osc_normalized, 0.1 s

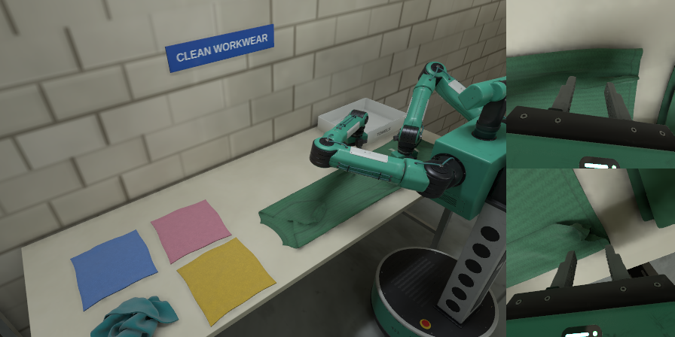R 302 69 75, -1 2 -100, -30 -95 -2, 44. L 519 147 98, -1 0 -100, -27 -96 0, 44. Base. Camera -368 1295 1025, 69 -43 -58, -56 -83 -5

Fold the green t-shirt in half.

[-0.014, 0.000, -0.026, 0.002, -0.006, 0.071, 0.20, 0.010, -0.099, -0.017, 0.003, 0.005, 0.085, 0.19, 0.000, 0.000, 0.000]
